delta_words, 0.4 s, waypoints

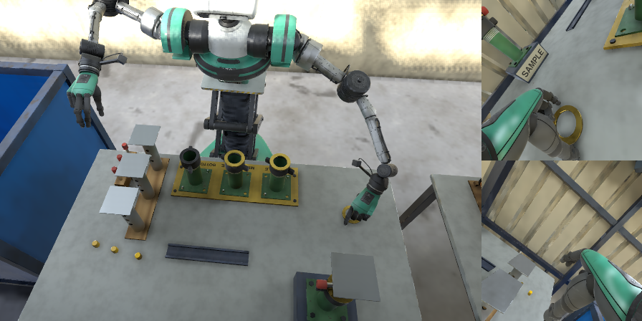R -478 683 665, -2 88 -48, -3 -48 -88, 94, tips 15 -8 124, 24 101 125, 6 102 125, -10 40 66, -21 39 60. L 423 1062 507, 0 100 -1, 66 1 75, 61, tips 15 6 124, 15 -98 125, 6 -44 74, -9 -40 66, -21 -39 60. Base. Camera 1074, -1 81 58, 100 1 0

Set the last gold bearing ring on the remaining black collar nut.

R right 1 near 1 tipaway 0 open 1t500500500m500500500r500500499l500500500 L down 5 away 1 tipaway 0 close 40t501465499i502533499m500500497r500499498l501500498 B500500500
